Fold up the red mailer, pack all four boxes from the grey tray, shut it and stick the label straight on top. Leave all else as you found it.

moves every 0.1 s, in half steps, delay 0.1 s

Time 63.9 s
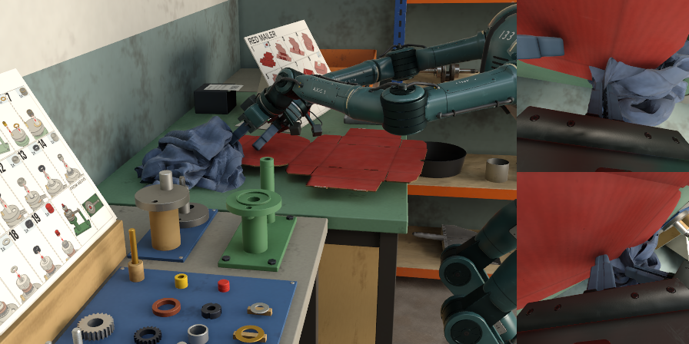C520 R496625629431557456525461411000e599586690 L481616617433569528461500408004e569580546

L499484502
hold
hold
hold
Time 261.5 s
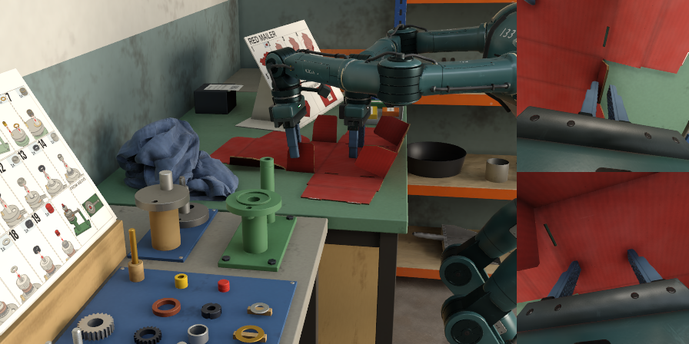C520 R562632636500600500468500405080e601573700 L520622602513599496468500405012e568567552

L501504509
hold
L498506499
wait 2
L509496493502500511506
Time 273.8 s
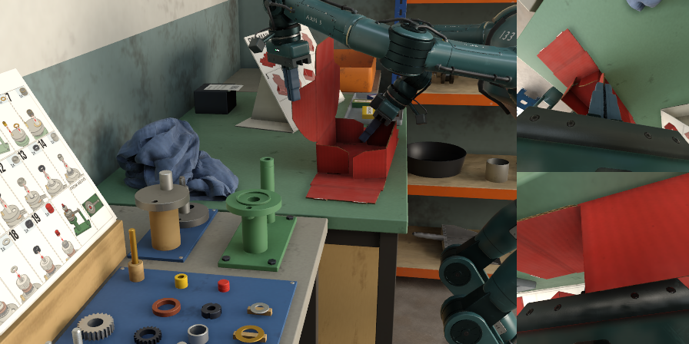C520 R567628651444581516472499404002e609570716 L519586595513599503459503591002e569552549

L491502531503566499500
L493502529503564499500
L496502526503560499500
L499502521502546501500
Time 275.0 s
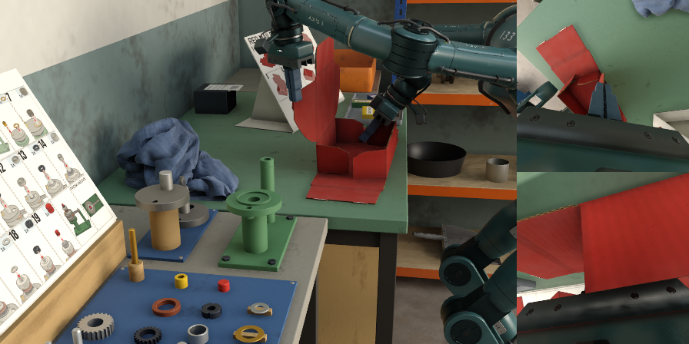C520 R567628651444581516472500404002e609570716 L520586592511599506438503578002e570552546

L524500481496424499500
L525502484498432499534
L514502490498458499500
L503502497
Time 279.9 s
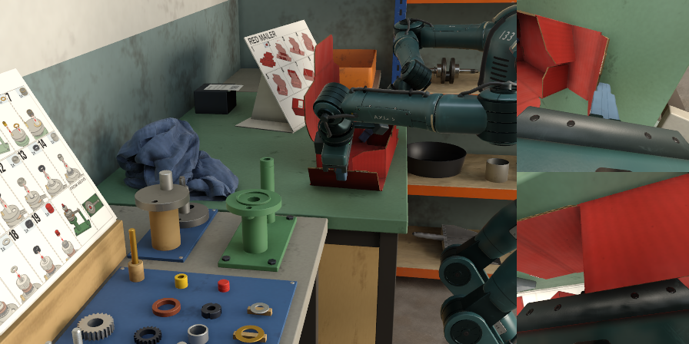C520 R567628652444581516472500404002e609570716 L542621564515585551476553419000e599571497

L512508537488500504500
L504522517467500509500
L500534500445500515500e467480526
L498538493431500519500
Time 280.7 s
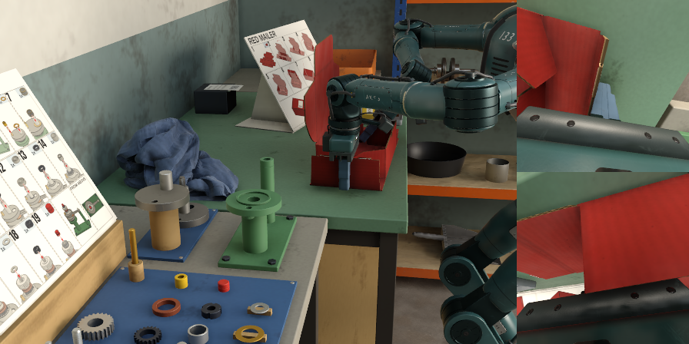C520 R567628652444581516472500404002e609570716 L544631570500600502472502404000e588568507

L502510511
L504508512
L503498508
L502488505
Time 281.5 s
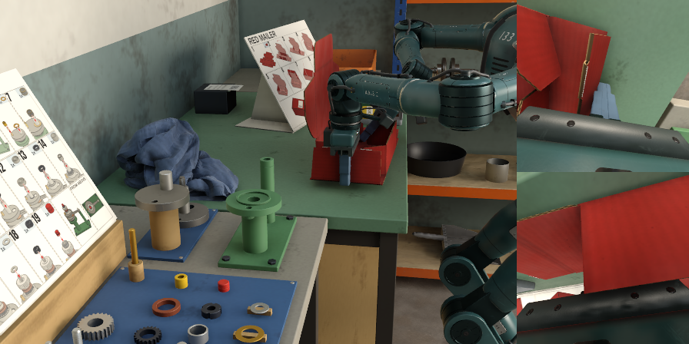C520 R567628652442580514473497404003e610570717 L545628572501600503473503404000e586568509

L511462534551500483500
L512466541561502480500
L514472548562502483500
L512478547555500485514
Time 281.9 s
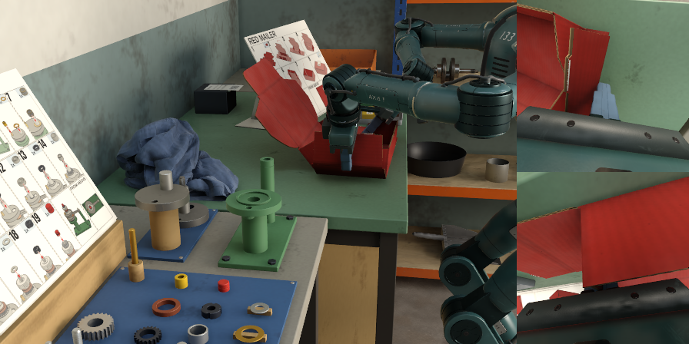C520 R568628652444581516473500404003e610570717 L547620578511592538474540412000e592569503

L512476543544498487500e509510493
L509474540531498491529e503500497
L507478533519500494500e497500503
L508482524510500497540
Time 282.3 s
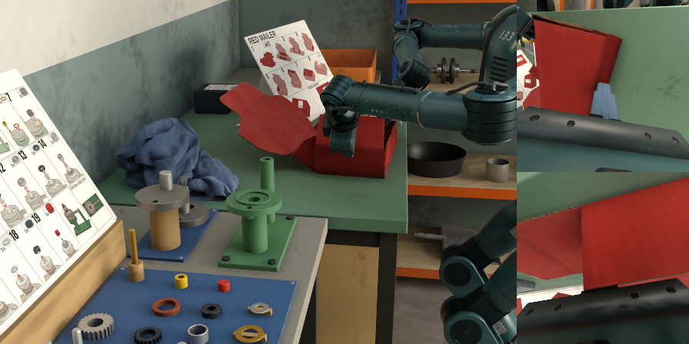C520 R567628651445582515472499404002e609570716 L549616587518576563479565427000e594571501

L507486522503500499540
L506490524500500500540
L505496526496500500538
R499512502 L513502533489502502500
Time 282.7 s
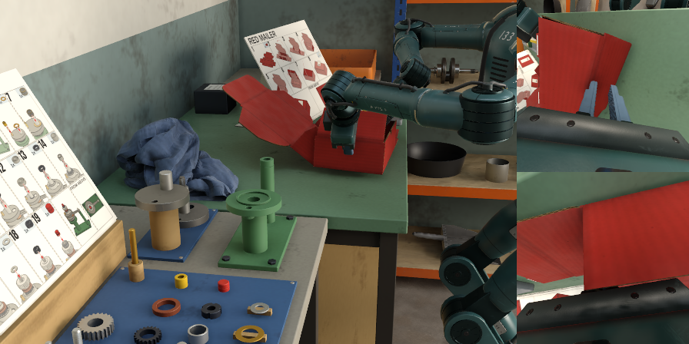C520 R567628651443581513473496404003e610570717 L549613590517575563480566427025e593571502

L520512538476504506500
L523522536464504510500
L523526534458506510500
L520524531457506512500
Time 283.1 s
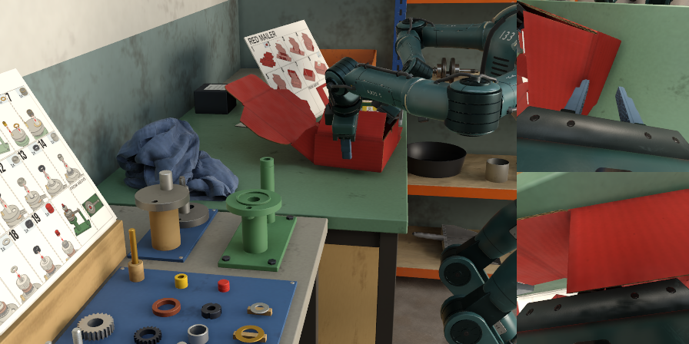C520 R569628652444582511476496403009e612570719 L549615593511588546478547415046e589569506

L520524527458506516500
L521526525461504519500e463478552
L521538525463502524500e468478552
L518548526467502524500
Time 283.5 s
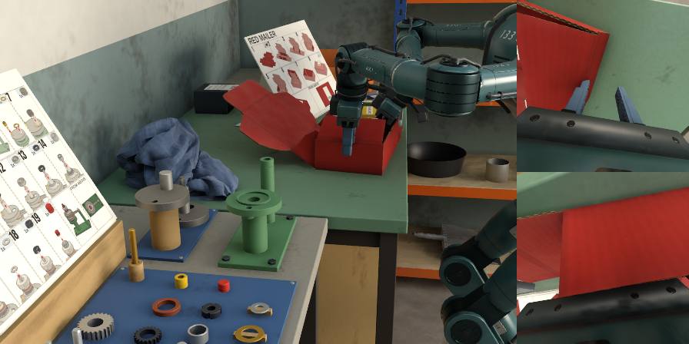C520 R569628652444582512476498403011e611570719 L549615594492599514474511404044e580561517

R497504501500500500500 L495504502501500498500
L496504500508500490500
R494504498 L497504503502500501495
hold
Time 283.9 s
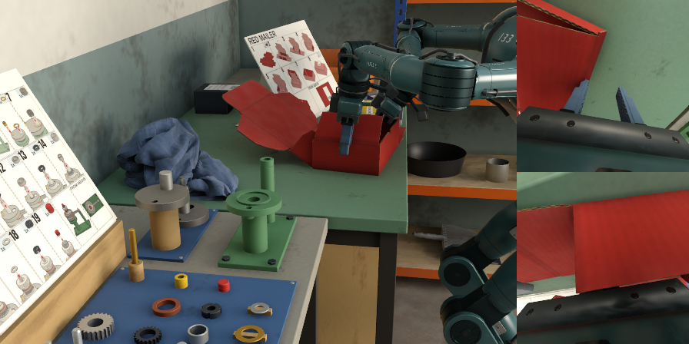C520 R569629653444582510478496402004e613570721 L547615593490599512476509403048e581561517

hold
hold
hold
hold
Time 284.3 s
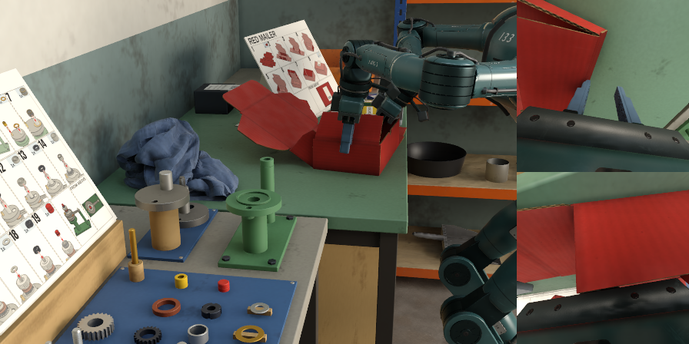C520 R569629653444582509479496402004e613570721 L548615594489599511475508403042e580561517

hold
hold
hold
hold
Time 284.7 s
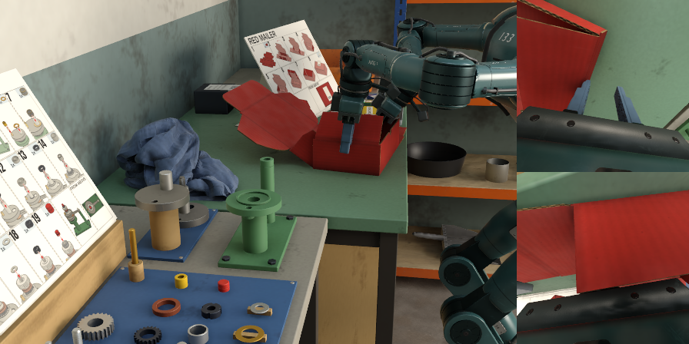C520 R569629653444582509479496402003e613570721 L548615594489599511476508403042e580560517

hold
hold
hold
hold
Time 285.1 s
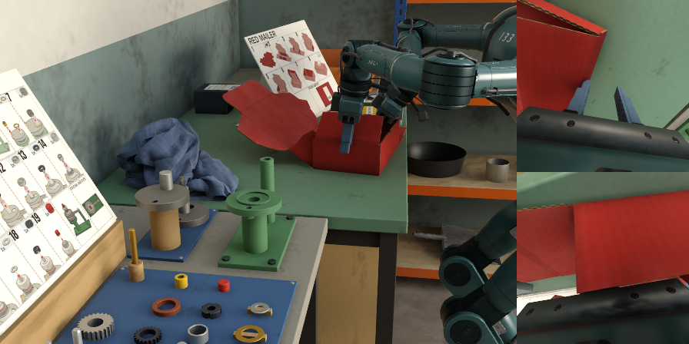C520 R569629653444582509479496402003e613570721 L547615594489599511476508403042e580560517

hold
L504504495
L501504485
L498504478
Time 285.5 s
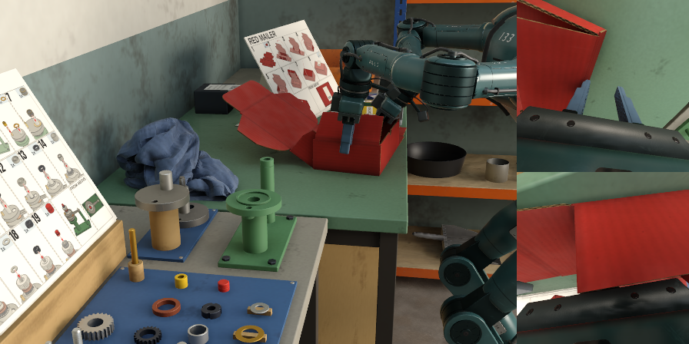C520 R569629653444582510478497402003e613570721 L547615592489599511475508404043e581561516

L495502473
R496502499 L492500469499500497497
L489496468
L490488470500500500500
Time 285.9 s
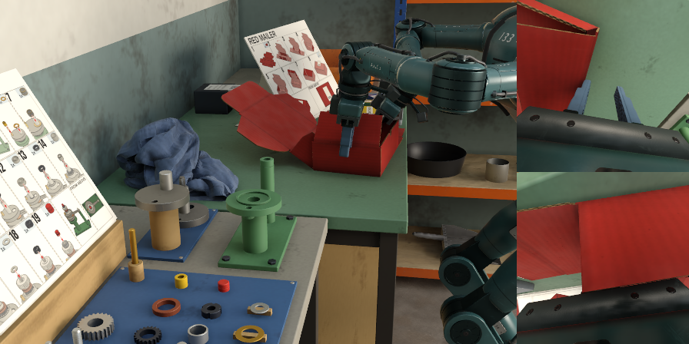C520 R568629652444582512476498403002e611570719 L546615587490599512475509404041e583561513

L491480469
L489470468
L487462465
L485458466501502498500e513482488
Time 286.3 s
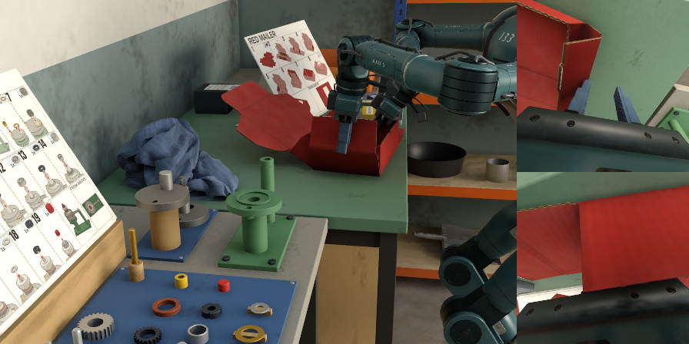C520 R568629652444582512476498403002e611570719 L544608579490599512475509404041e587560508

L483456470500502496500
L478450479501502492500
L475446488501504487503
L470442495502506484500
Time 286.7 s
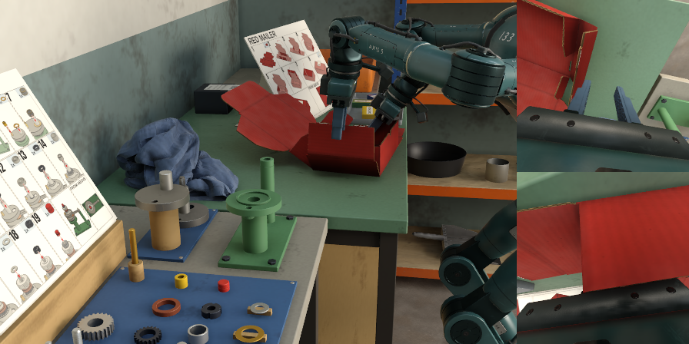C520 R568629652444582512476498403002e611570719 L540599574495599513474511404041e588557507

L468444499503506482500
L479464499501504487500
hold
hold
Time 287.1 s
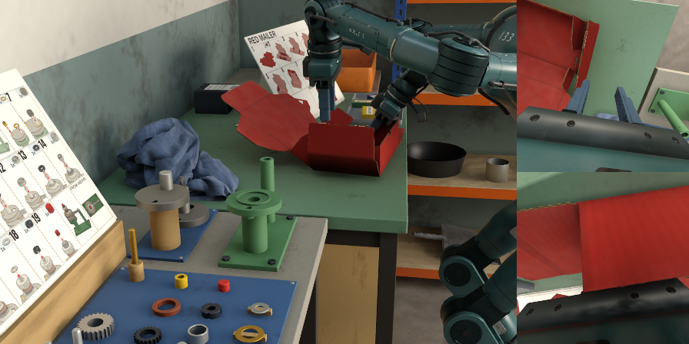C520 R568629652444582512476498403002e611570719 L535590574506599514472515405044e583554514

hold
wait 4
L501500498
hold
hold
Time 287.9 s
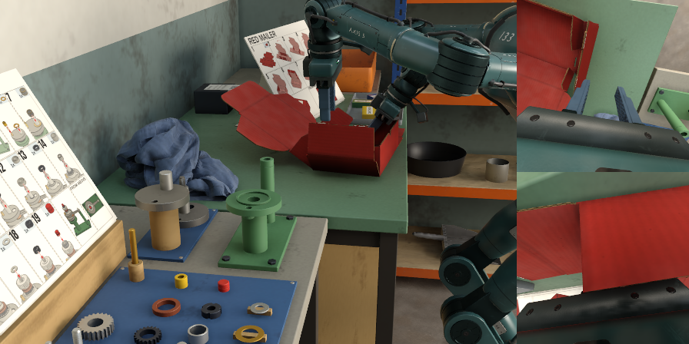C520 R568629652444582512476498403002e611570719 L535590573505599514472515405044e584554514

hold
R500502500500500500528 L483504534496502505500
R499502502 L468510567491506507500
R498502506499502502500 L463512586488508508500e457484580
R499502508499504502540 L464512583490508509500e464484578
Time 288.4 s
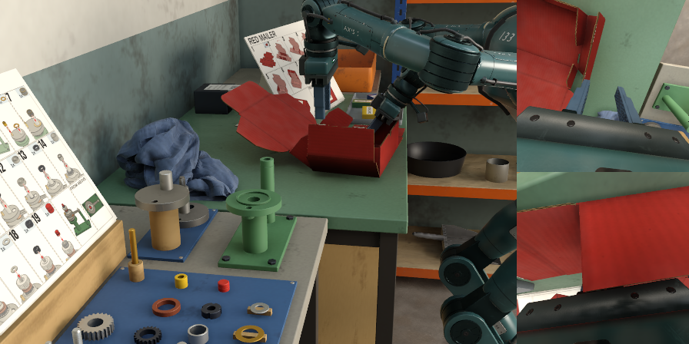C520 R568629652445582512476498403015e611570719 L532591580503599510469511405044e580553520

R501502513499506502536 L469514576492506510500e470492574
R499502521502508501500 L474524569492504510500e477498566
R497502525502510501500 L488544553495504507500
R499502525501510503500 L502562535499502504500
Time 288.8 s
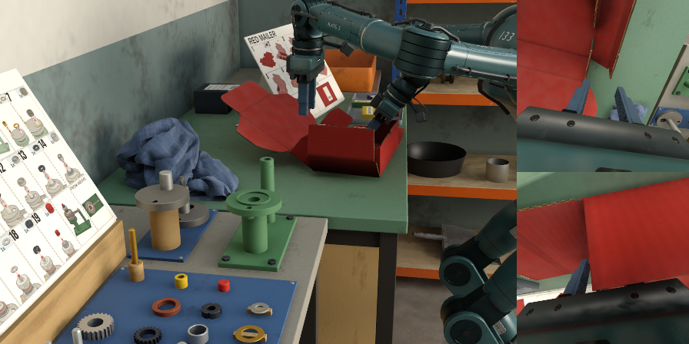C520 R568629655445582515472498404051e612570720 L525594597497600503465502407044e573551537

R500502523503510503500 L507572520
R500504522504510501500 L509574516
R497506514 L503574510
R497508507 L499566504499500502460
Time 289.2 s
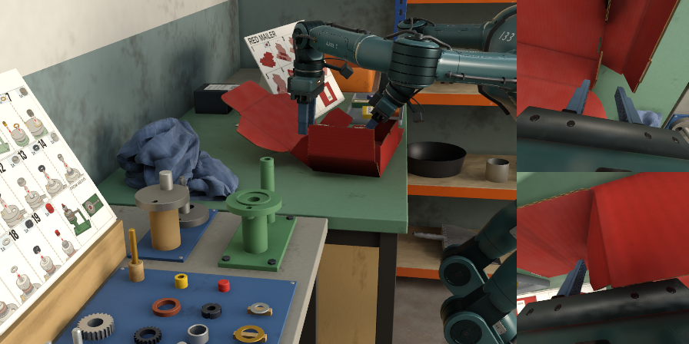C520 R568629660445581520465499407060e613570721 L526609603496600502464501407044e571557539

R497508503 L500542504500500500460e500512500
L501516509500500500462
L502502511
L503500510
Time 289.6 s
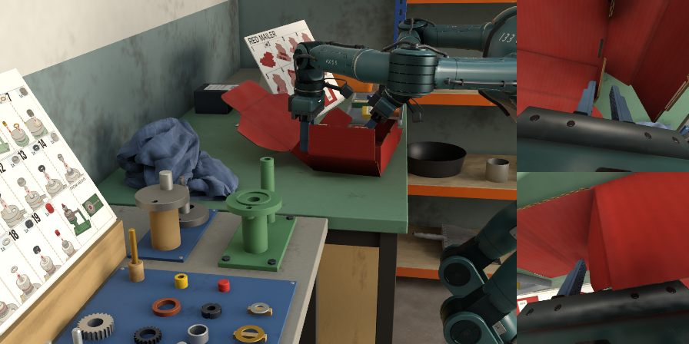C520 R568629660445581521464499407060e613571721 L526618604495600502464500407021e570561540

L503502508
L500502506
hold
hold
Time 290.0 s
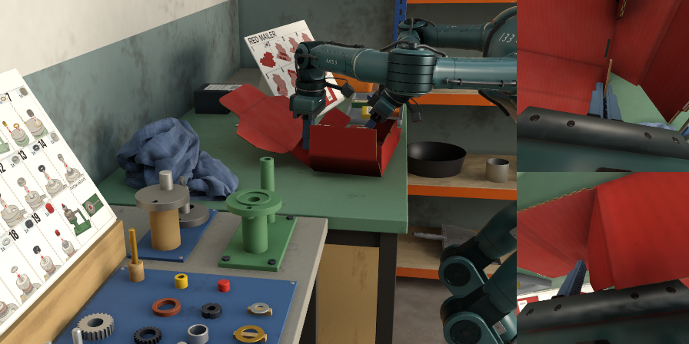C520 R568629660446581521464500407060e613571721 L527618606495600502464501407002e570561541

hold
hold
hold
L501500503
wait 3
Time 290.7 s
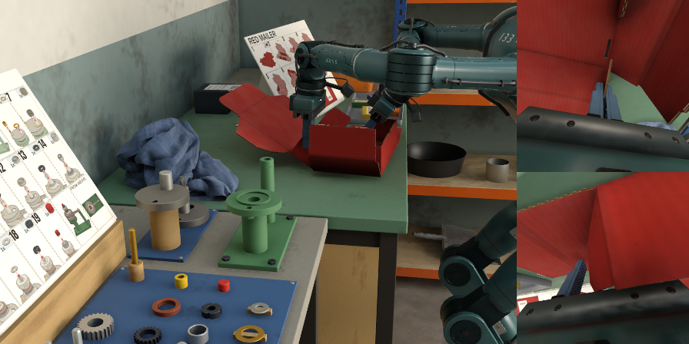C520 R568629660446581521464499407060e613571722 L527618606495600502464500407002e570560541

L515500495502500505506
L528500487505498510500
R500506500 L535502486507498511500
L537506486507500511506
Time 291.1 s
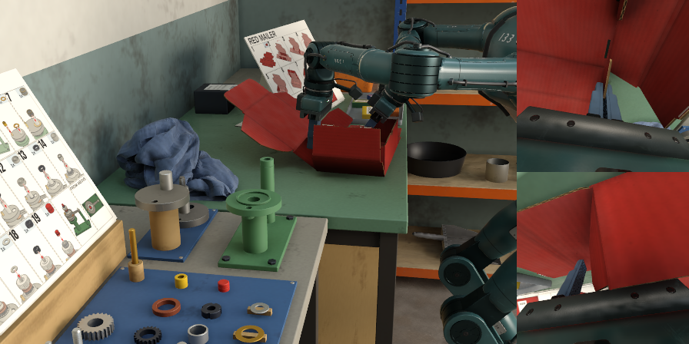C520 R568629661446581520464499407060e614570722 L530618604488599504466500406003e571560537

L537510488506502513500
L536514490504502512506
L534524489502502511500
L532532489503502510506
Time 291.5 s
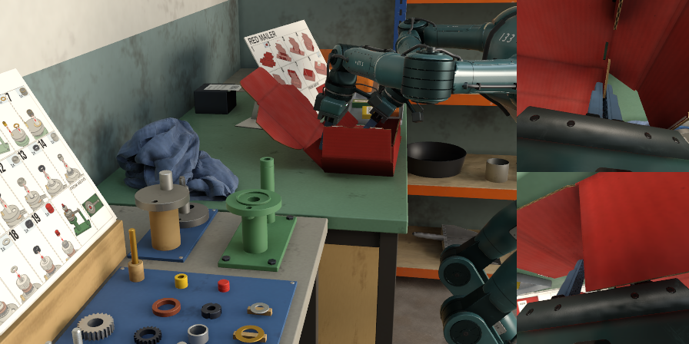C520 R568629661446581520464499407060e614571722 L538618602474596509466500406004e575561526

L530542488503502510506
L526546488503502510500
L518544492502500505500
L511540493
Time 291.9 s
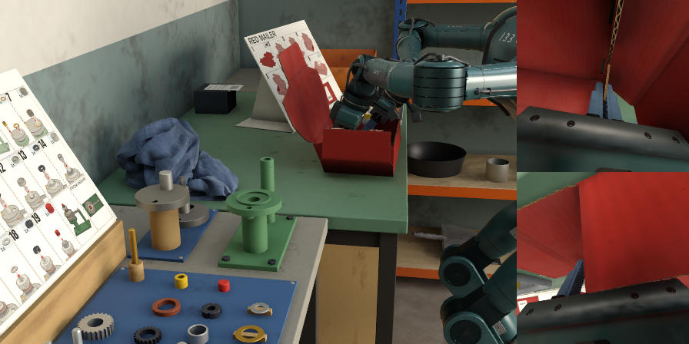C520 R568629661446581521464499407060e614571722 L543623600467593513466501406003e578563521

L503530497498502499500
L501522498498502499506e499498504
L498516499499500497506e498494506
Le497502503
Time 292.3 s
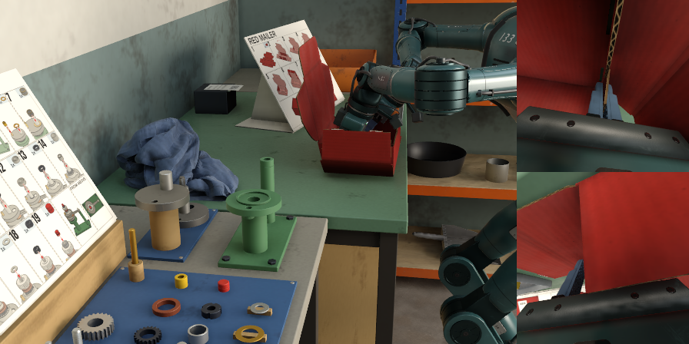C520 R568629661446581521464499407060e614571722 L544626600466593514465501406003e578564520

hold
hold
hold
hold
hold
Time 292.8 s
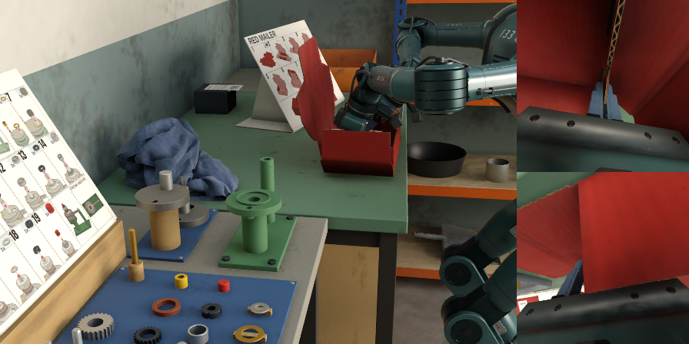C520 R568629661446581521464499407060e613570721 L544626600466593513466501406003e578564520

L498514499500498504490
L499516497502496511500
L499516497503494516500
R498506499501500503460 L500516496503494516500
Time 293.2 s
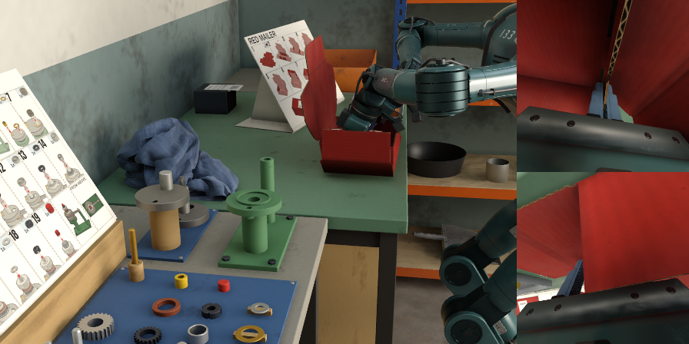C520 R568629661446581521464499407060e613570721 L544626600460590514467500406003e579565519

R497506497501496503460 L498516495503494516500
R496506494502494501460 L498516495501494513500
R497508492502492501460 L496514494500494506500
R495506492501492503461 L496512494
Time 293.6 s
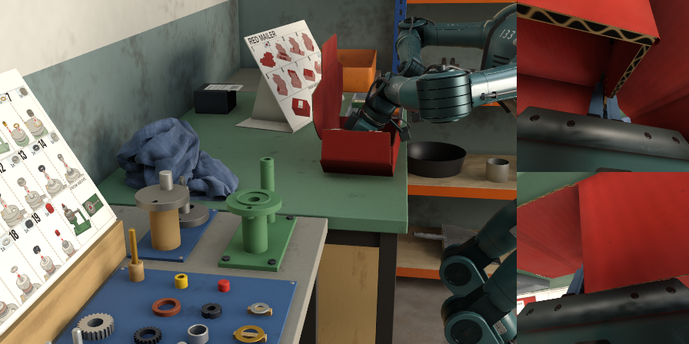C520 R568629660445581519466500406035e613570721 L545627600448584516470500405003e579567518

R495508492499492502500
R495508492500494500500
R495508492502494501500
R496508494504494501500
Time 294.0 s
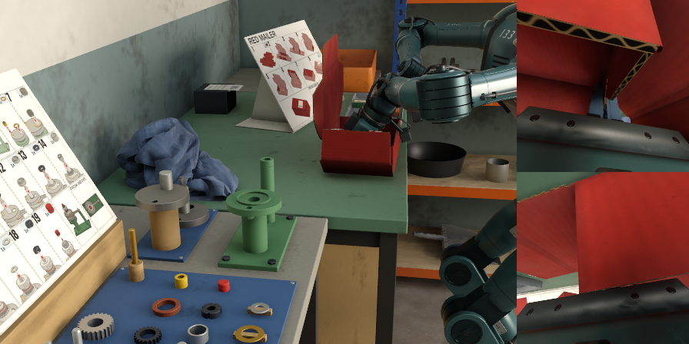C520 R567629657444581515472498404004e613569722 L545627600448584516470500404003e579567518

hold
R497508501501500503500
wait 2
L496508494498498499518
R499510504 L498504495
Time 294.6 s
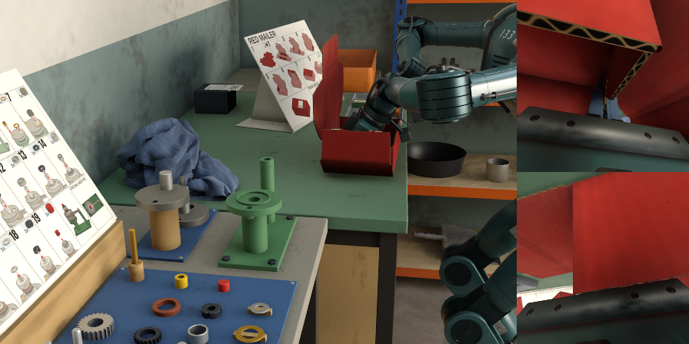C520 R567629657444581515474500403002e613569721 L545627600448584516470500404003e579567518

L501490498498498495500
L507472498497498490500
L516450497495498485500
L524434494495498479500
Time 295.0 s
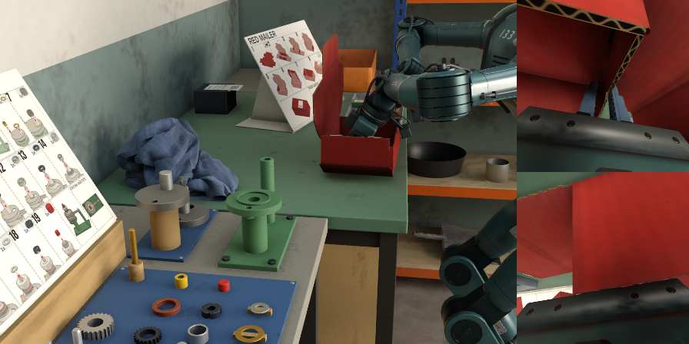C520 R567629657444581515474499403002e613569721 L546625599451586514471499404021e579566518

L525424490495498474500e504454500
L520424480494498470514e509456493
L510430461498500461500e519468477
L503436441503502454500
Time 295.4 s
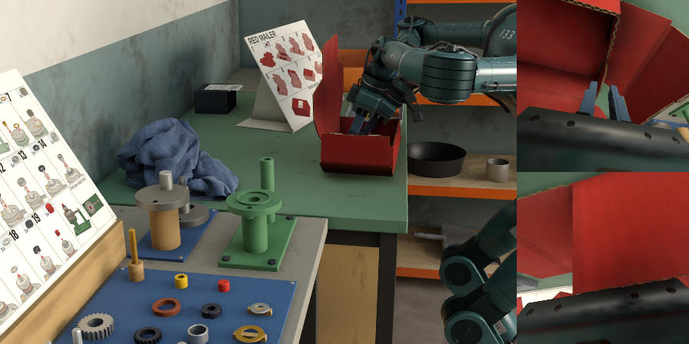C520 R567629657444581515474499403002e613569721 L551609597467594510473501404025e581557517

L495444428510504452500
L491456422517504455516
L483486421532504467500
L480516424545502477500
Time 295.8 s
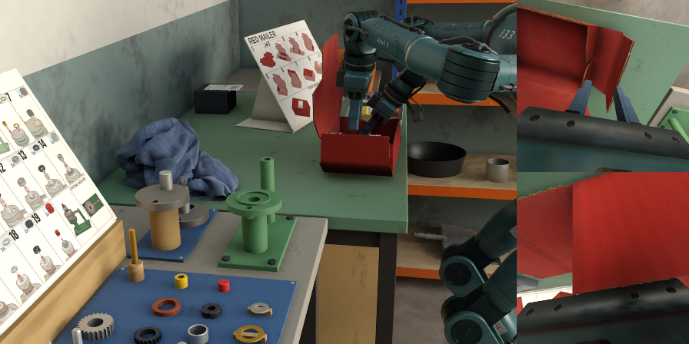C520 R567629657444581515474499403002e613569721 L551597582500598517474517405043e587556508

L480540435550500481500
L484550453549500484500
L492562482543498488500
L499568504538498491500
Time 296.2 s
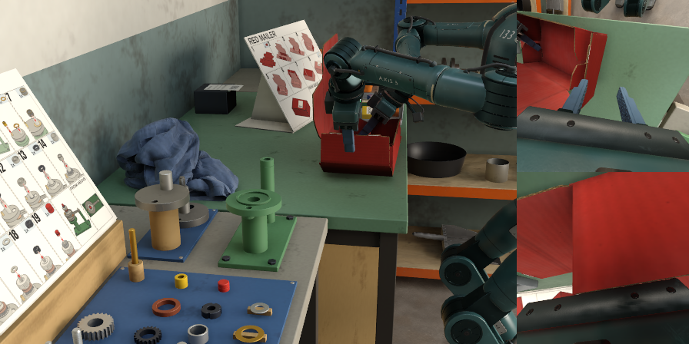C520 R567629657444581515474499403002e613569721 L547604568515585550478552418051e599565497

L501544509524500494500
L500516504
hold
hold
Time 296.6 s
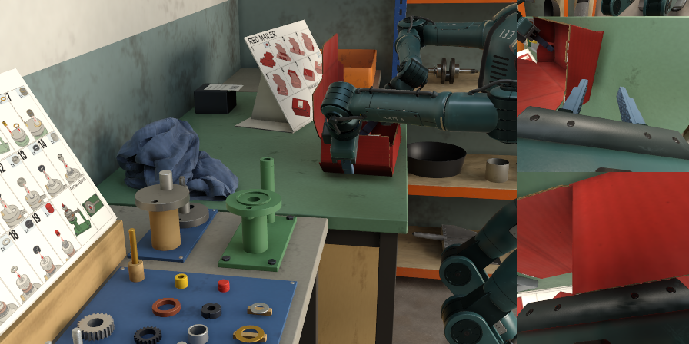C520 R567629657444581515474499403002e613569721 L547613569518574565481568429051e602569495

L506498519
L513496539
L514494548497500501500e486490508
L514494548
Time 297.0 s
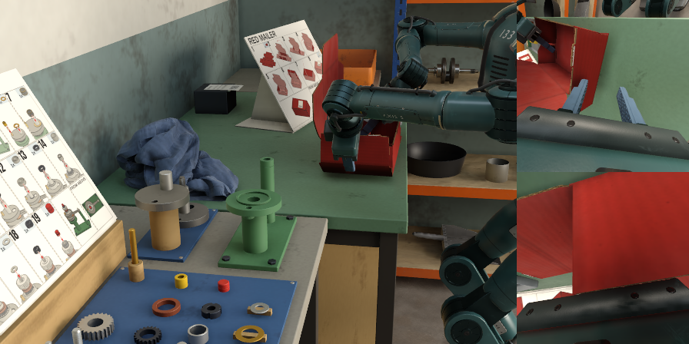C520 R567629657444581515474499403002e613569721 L549613573518574565481567429051e601569496

L514498548
L514502548
L512504547
L515506546
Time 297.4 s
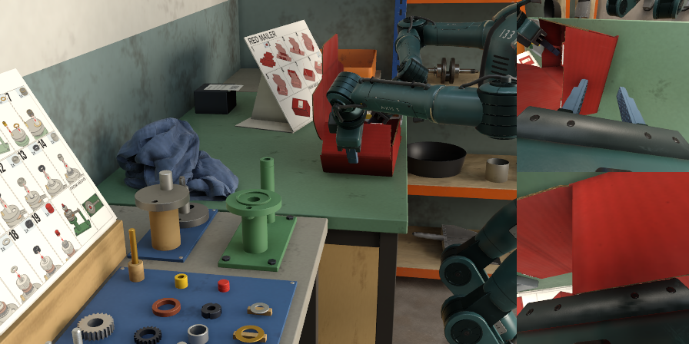C520 R567629657444581515474500403002e613569721 L552612583518575564480567428051e598568498

L513506545
L513504545
L510504540
L511504538498500499500
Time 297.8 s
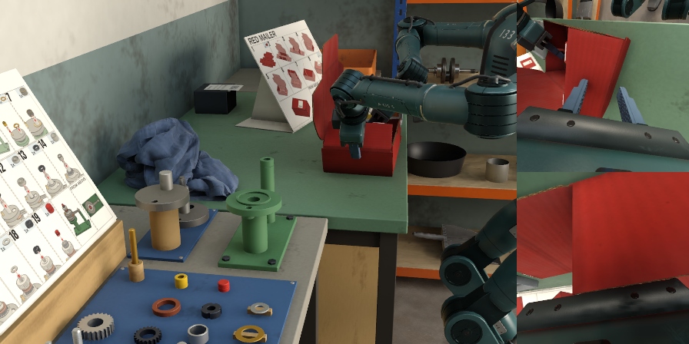C520 R567629657444581515474500403002e613569721 L554613593518574564480567428051e594569501

L509504533491500501500
L508504531486500503500
L504502519490500503500
hold
